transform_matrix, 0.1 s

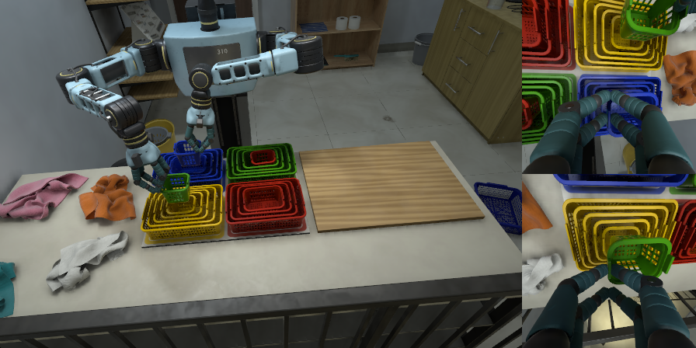R 564 -169 191, 20 12 -97, 0 99 12, 0, tips 19 -7 131, 19 8 131, -19 5 130, -19 -6 130. L 400 -58 189, 20 -19 -96, 1 -98 20, 0, tips 19 8 131, 19 -5 131, -19 -8 131, -19 8 131. Base. Camera 1191 114 806, -72 2 -70, 7 100 -5
right matrix: -0.979 -0.002 0.204 0.564 0.024 0.992 0.122 -0.169 -0.203 0.125 -0.971 0.191; gripper: 0.000; thumb: 0.019 -0.007 0.131; index: 0.019 0.008 0.131; middle: -0.019 0.005 0.130; ring: -0.019 -0.006 0.130
left matrix: 0.980 0.009 0.199 0.400 0.048 -0.980 -0.194 -0.058 0.193 0.199 -0.961 0.189; gripper: 0.000; thumb: 0.019 0.008 0.131; index: 0.019 -0.005 0.131; middle: -0.019 -0.008 0.131; ring: -0.019 0.008 0.131
base: 0.000 0.000 0.000

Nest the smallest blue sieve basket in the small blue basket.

right matrix: -0.979 -0.002 0.204 0.564 0.024 0.992 0.123 -0.169 -0.203 0.125 -0.971 0.191; thumb: 0.019 0.005 0.126; index: 0.019 -0.015 0.118; middle: -0.019 -0.012 0.121; ring: -0.019 0.011 0.121
left matrix: 0.981 0.002 0.195 0.378 0.043 -0.978 -0.203 -0.088 0.190 0.207 -0.960 0.185; thumb: 0.019 0.006 0.130; index: 0.019 0.000 0.129; middle: -0.019 -0.003 0.129; ring: -0.019 0.003 0.129
